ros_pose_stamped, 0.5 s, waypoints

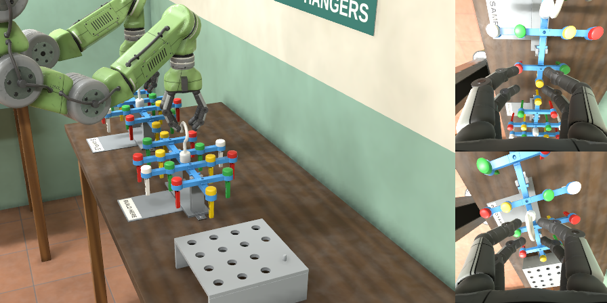R 494 -19 1037, 0 0 -100, 97 -23 0, 25, tips 18 -23 147, 18 19 146, -18 24 146, -18 -18 146. L 461 314 1034, 0 0 -100, 100 1 0, 40, tips 18 28 147, 18 -28 147, -18 -28 147, -18 28 147. Base. Camera 76 -1334 1584, 34 84 -41, 93 -38 0
right_pose: {position: {x: 0.4944, y: -0.0187, z: 1.0367}, orientation: {x: -0.784, y: -0.621, z: 0.002, w: 0.001}}
right_gripper: {position: 0.0251}
right_thumb: {thumb_x: 0.0178, thumb_y: -0.0225, thumb_z: 0.1467}
right_index: {index_x: 0.0184, index_y: 0.0186, index_z: 0.1460}
right_middle: {middle_x: -0.0184, middle_y: 0.0245, middle_z: 0.1464}
right_ring: {ring_x: -0.0184, ring_y: -0.0176, ring_z: 0.1456}
left_pose: {position: {x: 0.4613, y: 0.3138, z: 1.0344}, orientation: {x: 0.705, y: 0.709, z: 0.001, w: 0.001}}
left_gripper: {position: 0.0396}
left_thumb: {thumb_x: 0.0184, thumb_y: 0.0278, thumb_z: 0.1467}
left_index: {index_x: 0.0184, index_y: -0.0278, index_z: 0.1469}
left_middle: {middle_x: -0.0184, middle_y: -0.0278, middle_z: 0.1468}
left_ring: {ring_x: -0.0184, ring_y: 0.0279, ring_z: 0.1468}
base: {forward: 0.0000, left: 0.0000, turn_left: 0.000}

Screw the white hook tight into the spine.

right_pose: {position: {x: 0.4921, y: -0.0408, z: 1.0595}, orientation: {x: -0.779, y: -0.627, z: 0.001, w: 0.000}}
right_gripper: {position: 0.0394}
right_thumb: {thumb_x: 0.0185, thumb_y: -0.0278, thumb_z: 0.1468}
right_index: {index_x: 0.0184, index_y: 0.0277, index_z: 0.1464}
right_middle: {middle_x: -0.0184, middle_y: 0.0280, middle_z: 0.1465}
right_ring: {ring_x: -0.0184, ring_y: -0.0279, ring_z: 0.1461}
left_pose: {position: {x: 0.4611, y: 0.3142, z: 1.0344}, orientation: {x: 0.705, y: 0.709, z: 0.001, w: 0.001}}
left_gripper: {position: 0.0395}
left_thumb: {thumb_x: 0.0184, thumb_y: 0.0275, thumb_z: 0.1467}
left_index: {index_x: 0.0184, index_y: -0.0279, index_z: 0.1469}
left_middle: {middle_x: -0.0184, middle_y: -0.0279, middle_z: 0.1467}
left_ring: {ring_x: -0.0184, ring_y: 0.0275, ring_z: 0.1468}
base: {forward: -0.0001, left: 0.0000, turn_left: 0.000}
